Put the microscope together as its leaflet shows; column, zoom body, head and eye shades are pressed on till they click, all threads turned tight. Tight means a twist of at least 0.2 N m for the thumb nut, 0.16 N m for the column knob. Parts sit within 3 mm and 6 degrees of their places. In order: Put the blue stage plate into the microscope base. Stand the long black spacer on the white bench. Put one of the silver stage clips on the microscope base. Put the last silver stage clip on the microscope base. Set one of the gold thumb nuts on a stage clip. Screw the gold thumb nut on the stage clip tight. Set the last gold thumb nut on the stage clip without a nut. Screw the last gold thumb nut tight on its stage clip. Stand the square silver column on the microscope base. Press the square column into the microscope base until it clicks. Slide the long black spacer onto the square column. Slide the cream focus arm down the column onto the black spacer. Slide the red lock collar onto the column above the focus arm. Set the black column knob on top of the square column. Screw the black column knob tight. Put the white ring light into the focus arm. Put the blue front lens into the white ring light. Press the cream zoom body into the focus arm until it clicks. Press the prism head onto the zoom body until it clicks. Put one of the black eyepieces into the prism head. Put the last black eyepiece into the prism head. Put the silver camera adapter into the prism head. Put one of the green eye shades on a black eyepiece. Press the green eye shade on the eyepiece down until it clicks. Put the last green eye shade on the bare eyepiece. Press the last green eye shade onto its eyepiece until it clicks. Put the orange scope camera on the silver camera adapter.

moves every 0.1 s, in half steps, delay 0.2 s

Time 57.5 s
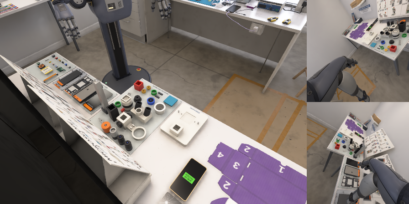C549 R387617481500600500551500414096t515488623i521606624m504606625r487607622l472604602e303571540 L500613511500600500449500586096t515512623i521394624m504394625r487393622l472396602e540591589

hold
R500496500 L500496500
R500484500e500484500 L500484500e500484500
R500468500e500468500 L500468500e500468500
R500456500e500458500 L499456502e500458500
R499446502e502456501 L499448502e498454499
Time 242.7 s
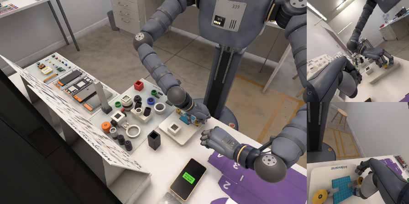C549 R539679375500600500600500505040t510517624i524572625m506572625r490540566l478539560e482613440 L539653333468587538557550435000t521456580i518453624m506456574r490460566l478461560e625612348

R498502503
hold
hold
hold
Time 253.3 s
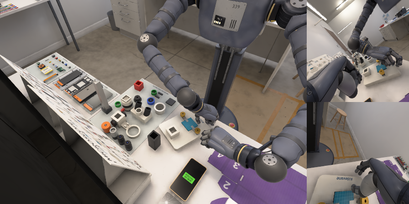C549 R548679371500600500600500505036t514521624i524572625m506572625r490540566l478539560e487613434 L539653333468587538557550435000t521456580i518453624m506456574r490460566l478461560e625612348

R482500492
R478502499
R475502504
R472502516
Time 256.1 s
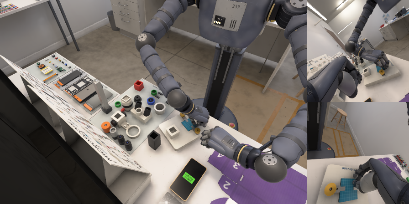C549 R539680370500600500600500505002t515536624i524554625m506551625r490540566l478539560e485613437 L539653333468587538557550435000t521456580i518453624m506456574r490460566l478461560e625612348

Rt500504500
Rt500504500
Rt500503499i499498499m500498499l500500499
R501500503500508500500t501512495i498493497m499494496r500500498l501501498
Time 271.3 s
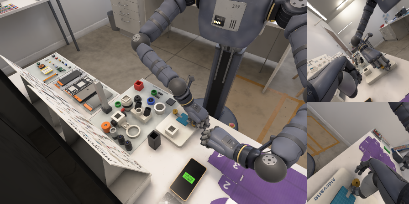C549 R539678369500600500585500448041t512516624i524572625m507572625r490540566l479539559e478619449 L539653333468587538557550435000t521456580i518453624m506456574r490460566l478461560e625612348

R521500484500470500500t500510500
R509500480500470500500t497510499
R497500477500470500500t493508499
R483502481500468500500t491503499
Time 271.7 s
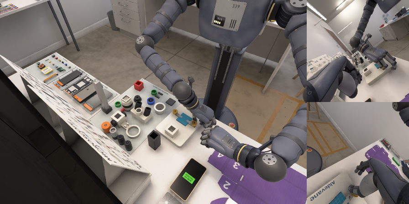C549 R545679369500600500595500469039t523518625i524572625m507572625r490540566l479539559e483620443 L539653333468587538557550435000t521456580i518453624m506456574r490460566l478461560e625612348

R473502491499468502500t491498500
R468502502499470502500t493494501
R465502512500472500500t496491501
R465504524502482501500t499489502
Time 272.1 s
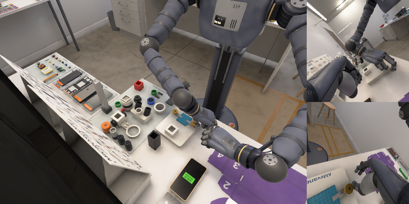C549 R543678365500600500600500492026t515531623i524572625m507572625r490540566l479539559e489618437 L539653333467587538557550435000t521456580i518453624m506456574r490460566l478461560e626612348

R468506530t501491501
R482504522t502495501
Rt503499500
Rt503502500
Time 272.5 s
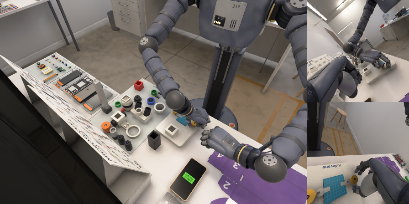C549 R536679369500600500600500505036t511521624i524572625m507572625r490540566l479539559e487618438 L539653333467587538557550435000t521456580i518453624m506456574r490460566l478461560e625612348

R503500502
hold
hold
R513500514
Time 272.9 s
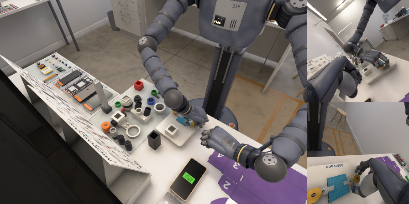C549 R536679370500600500600500505037t514521624i524572625m507572625r490540566l479539559e486618439 L539653333467587538557550435000t521456580i518453624m506456574r490460566l478461560e625612348

R525500524e495500504
R531500523
R530500513
R531500502
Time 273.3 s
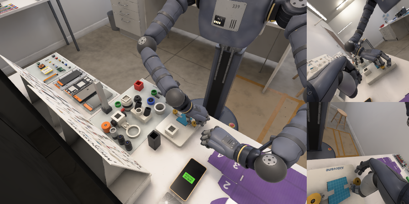C549 R538679372500600501600500505036t514521624i524572625m507572625r490540566l479539559e485618440 L539653333468587538557550435000t521456580i518453624m506456574r490460566l478461560e625612348

R531500495t500505499
R527500486t498507499
R520500477t496508499
R508500470t492507499
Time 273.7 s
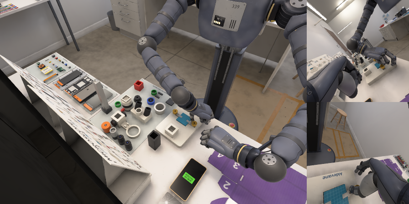C549 R543679373500600501600500505041t519516625i524572625m507572625r490540566l479539559e486619439 L539653333468587538557550435000t521456580i518453624m506456574r490460566l478461560e625612348

R495502469t489504499
R482504476t489498500
R473504487t493495501
R470502499t496492501
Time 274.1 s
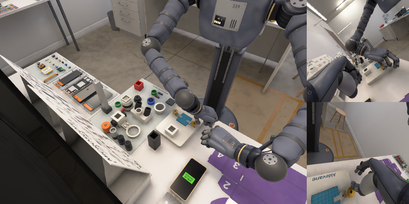C549 R546678368500600501600500505028t517529623i524572625m507572625r490540566l479539559e490618435 L539653333467587538557550435000t521456580i518453624m506456574r490460566l478461560e626612348

R473500510t500494501
R480500518t503493501
R490500524t504496501
R500500528t505497501
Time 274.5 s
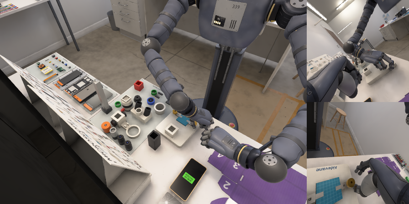C549 R540679367500600501600500505034t509523624i524572625m507572625r490540566l479539559e489618436 L539653333467587538557550435000t521456580i518453624m506456574r490460566l478461560e626612348

R509502528t505500500
R518502524t505502500e495500504
R523500516t504504500
R526498503t502506500
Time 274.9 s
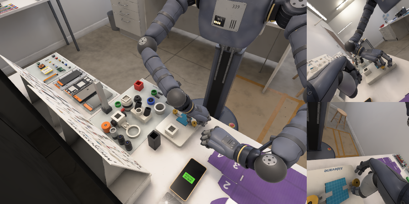C549 R539679372500600500600500505041t513517625i524572625m507572625r490540566l479539559e486619440 L539653333468587538557550435000t521456580i518453624m506456574r490460566l478461560e625612348

R529502494t500506499
R522502485t498506499
R518500478t495507499
R506500474t492505499
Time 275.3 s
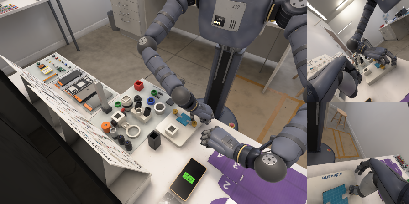C549 R543679373500600501600500505040t520517625i524572625m507572625r490540566l479539559e486619439 L539653333468587538557550435000t521456580i518453624m506456574r490460566l478461560e625613348

R494502471t490502500
R481502477t490497500
R473502487t492494501
R469502498t495492501
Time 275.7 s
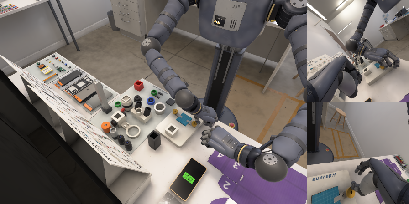C549 R546679368500600501600500505028t518529623i524572625m507572625r490540566l479539559e490619435 L539653333467587538557550435000t521456580i518453624m506456574r490460566l478461560e626613348

R470502508t498490501
R476502518t502491501
R488502525t504494501
R499502530t505497501
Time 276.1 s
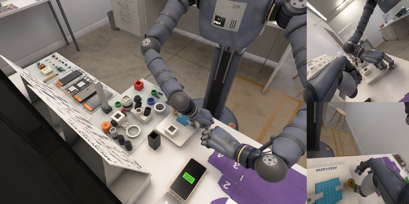C549 R540679367500600500600500505034t509523624i524572625m507572625r490540566l479539559e490618436 L539653333467587538557550435000t521456580i518453624m506456574r490460566l478461560e626613348

R509500528t504501500
R517500522t503503500
R524500514t503505500e505498496
R527502504t502506500
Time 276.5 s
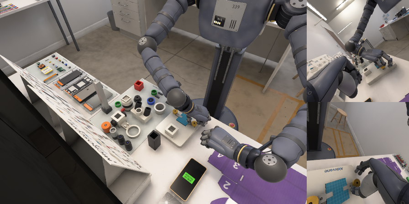C549 R539679372500600500600500505041t513516625i524572625m507572625r490540566l479539559e486619440 L539653333468587538557550435000t521456580i518453624m506456574r490460566l478461560e625613348

R526500495t500507499
R524502486t498508499
R518500478t495509499
R507500472t492507499
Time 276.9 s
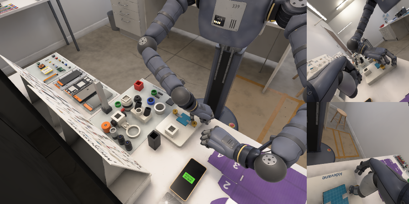C549 R543679373500600501600500505041t520517625i524572625m507572625r490540566l479539559e486619439 L539653333468587538557550435000t521456580i518453624m506456574r490460566l478461560e625612348

R494502471t490502499
R481504477t491497500
R473502487t493494501
R468502495t495491501
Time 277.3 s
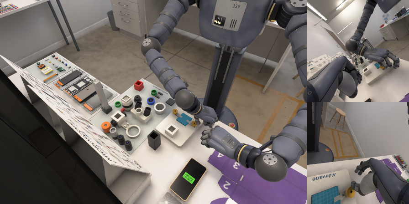C549 R545679368500600501600500505028t517530623i524572625m507572625r490540566l479539559e490619436 L539653333467587538557550435000t521456580i518453624m506456574r490460566l478461560e625612348

R466502503t498490501
R467504518t501491501
R472502528t504497501
R482502522t504500501
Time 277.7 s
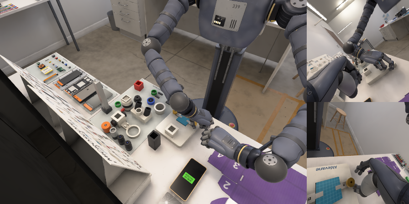C549 R540679366500600501600500505034t510523624i524572625m507572625r490540566l479539559e490618435 L539653333467587538557550435000t521456580i518453624m506456574r490460566l478461560e625612348

Rt504502500
hold
R503502502
hold
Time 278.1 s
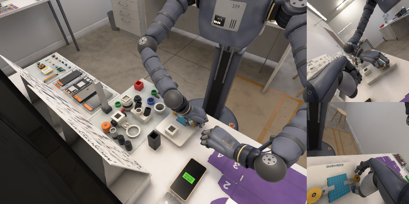C549 R535679370500600500600500505037t514520625i524572625m507572625r490540566l479539559e486618439 L539653333468587538557550435000t521456580i518453624m506456574r490460566l478461560e625612348

hold
hold
R501502503
hold
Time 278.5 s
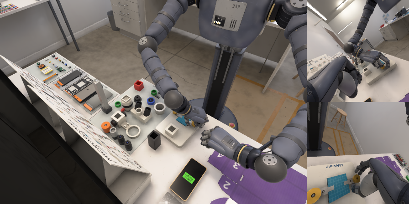C549 R535679370500600500600500505036t515521624i524572625m507572625r490540566l479539559e486618439 L539653333468587538557550435000t521456580i518453624m506456574r490460566l478461560e625612348

hold
hold
R514498515
R525498524e495500504
R531500523
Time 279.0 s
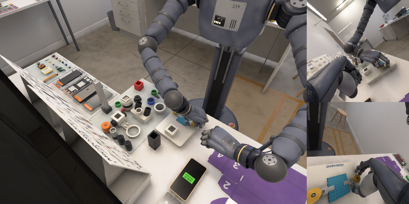C549 R536680370500600500600500505036t515521624i524572625m507572625r490540566l479539559e486619439 L539653333468587538557550435000t521456580i518453624m506456574r490460566l478461560e625612348

R530500513t500501500
R531500502t499502500
R529500494
R525500485t497506500
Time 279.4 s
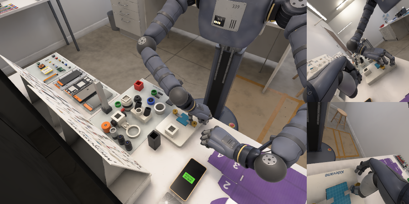C549 R541679374500600501600500505040t517517625i524572625m507572625r490540566l479539559e485619440 L539653333468587538557550435000t521456580i518453624m506456574r490460566l478461560e625612348

R519500476t494507499
R507500472t491507499
R493500468t488503499
R479504476t489497500
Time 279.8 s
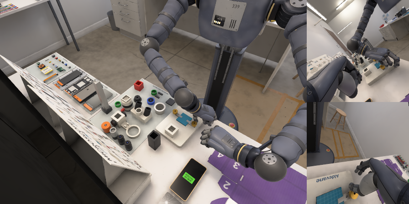C549 R546679371500600501600500504032t522525624i524572625m507572625r490540566l479539559e489619438 L539653333468587538557550434000t521456580i518453624m506456574r490460566l478461560e625612348

R473504487t493494500
R472502500t497494501
R475500511t501494501
R482500519t504497501
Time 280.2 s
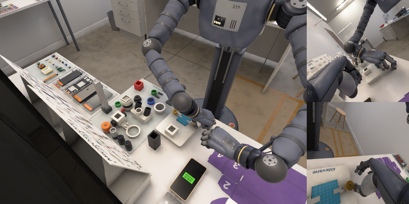C549 R542679366500600501600500505032t509525623i524572625m507572625r490540566l479539559e491618435 L539653333467587538557550435000t521456580i518453624m506456574r490460566l478461560e626612348

R490500524t506499500
R498502527t507500500
R509502528t506502500e489500510
R518500524t506504500
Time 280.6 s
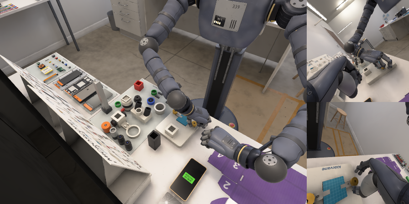C549 R538679369500600500600500505038t511519624i524572625m507572625r490540566l479539559e488619438 L539653333467587538557550435000t521456580i518453624m506456574r490460566l478461560e625612348

R525498517t504505500
R529500505t502506500
R531502495t500506499
R522502485t498505499
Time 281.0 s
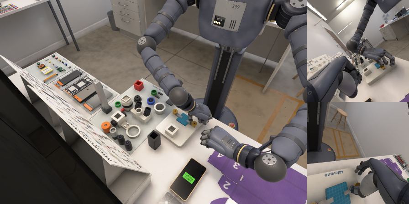C549 R541679374500600500600500505038t518519625i524572625m507572625r490540566l479539559e485619440 L539653333468587538557550435000t521456580i518453624m506456574r490460566l478461560e625613348

R515500479t496504499
R504500473t493502500
R493500473t492499500
R481502477t491495501
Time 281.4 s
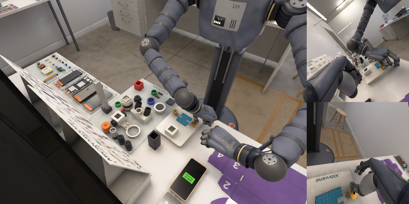C549 R546679371500600501600500505031t522527624i524572625m507572625r490540566l479539559e489619437 L539653333468587538557550435000t521456580i518453624m506456574r490460566l478461560e625613348

R473504487t493492501
R467504497t495490501
R465502505t498490501
R464502518t501491501
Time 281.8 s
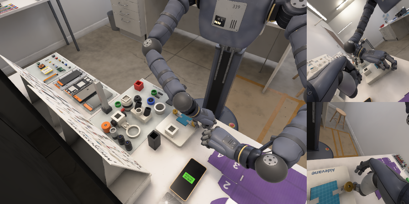C549 R543679366500600500600500505029t512528623i524572625m507572625r490540566l479539559e491618435 L539653333467587538557550435000t521456580i518453624m506456574r490460566l478461560e626613348

R472502528t503497501
R482502522t504501500
Rt503503500
hold
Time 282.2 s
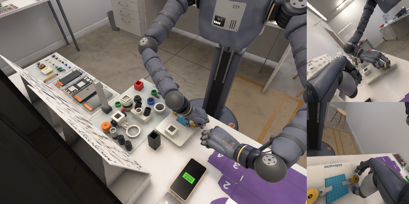C549 R536680369500600500600500505039t512518625i524572625m507572625r490540566l479539559e487619438 L539653333468587538557550435000t521456580i518453624m506456574r490460566l478461560e625613348

R503502502
hold
hold
Rt500504500i499496500m500495500
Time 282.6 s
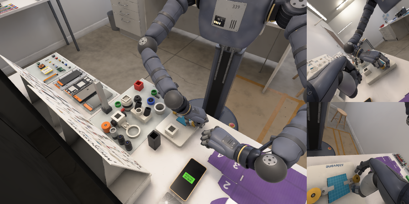C549 R536680370500600500600500505036t514521624i524572625m507572625r490540566l479539559e486619439 L539653333467587538557550435000t521456580i518453624m506456574r490460566l478461560e625613348

Rt500505500i499495500
Rt500505500i500495500m500495500
Rt500505500i500495500m500494500
Rt500504500i500495500m500495500
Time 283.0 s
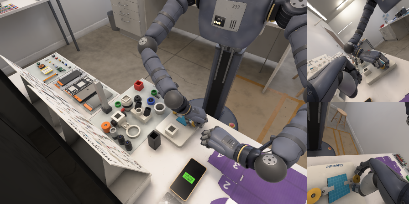C549 R536680370500600500600500505028t515525624i523568625m506568625r490540566l479539559e486619439 L539653333468587538557550435000t521456580i518453624m506456574r490460566l478461560e625613348

Rt500505500i500495500m500494500
Rt500499500i500495500m500494500
Ri500497500m500499500
Rt501512497i499496498m499495497r500500499l500501500
